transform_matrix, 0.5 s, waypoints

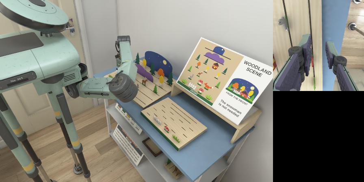R 520 -19 131, 0 0 -100, -100 -5 0, 24. Base. Camera 3 -839 824, 46 62 -63, 81 -59 1
matrix: 0.051 -0.999 -0.002 0.520 -0.999 -0.051 -0.004 -0.019 0.004 0.002 -1.000 0.131; gripper: 0.024
base: 0.000 0.000 0.000

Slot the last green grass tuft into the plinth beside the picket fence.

matrix: 0.081 -0.997 0.004 0.524 -0.997 -0.081 0.001 0.170 -0.001 -0.005 -1.000 0.081
